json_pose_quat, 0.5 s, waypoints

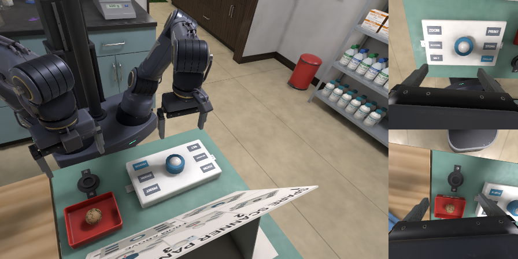R 410 -207 137, 0 0 -100, 0 100 0, 110. L 482 62 147, 0 0 -100, -29 -96 0, 110. Base. Camera 812 -262 597, -47 54 -69, 66 74 12
{"right": {"position": [0.410, -0.207, 0.137], "rotation": [0.000, 0.000, -1.000, 0.000], "gripper": 0.110}, "left": {"position": [0.482, 0.062, 0.147], "rotation": [0.000, -0.989, 0.148, -0.002], "gripper": 0.110}, "base": [0.000, 0.000, 0.000]}

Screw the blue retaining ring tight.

{"left": {"position": [0.460, 0.092, 0.168], "rotation": [0.001, -0.989, 0.148, 0.000]}}
